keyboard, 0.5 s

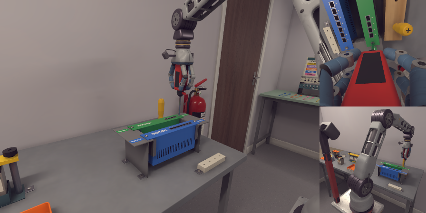R 91 112 728, 1 100 0, -49 0 87, 35, tips 19 -26 146, 18 25 146, -18 26 146, -18 -25 146. Base. Camera 377, 1 27 96, 100 -3 0

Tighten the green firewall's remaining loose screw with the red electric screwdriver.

> f1 x15 middle 0 0 -1
